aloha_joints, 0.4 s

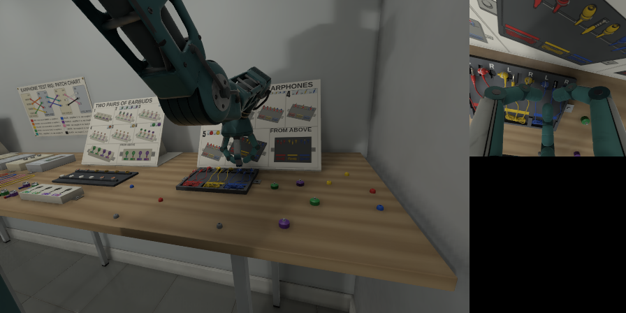R joints -50 33 67 39 -92 104, 340 425 37, 0 0 -100, 65 -76 0, 19, tips 0 -18 136, 16 9 137, -15 9 137. Torso joints 685. Base. Camera 195 -172 255, 20 93 -30, 97 -24 -10
[-0.880, 0.584, 1.172, 0.689, -1.607, 1.819, 0.13, 0.000, -0.018, 0.136, 0.016, 0.009, 0.137, -0.015, 0.009, 0.137, 0.685, 0.000, 0.000, 0.000]

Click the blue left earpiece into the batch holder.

[-0.945, 0.459, 1.373, 0.420, -1.261, 2.488, 0.13, 0.000, -0.018, 0.136, 0.016, 0.009, 0.136, -0.015, 0.009, 0.137, 0.685, 0.000, 0.000, 0.000]
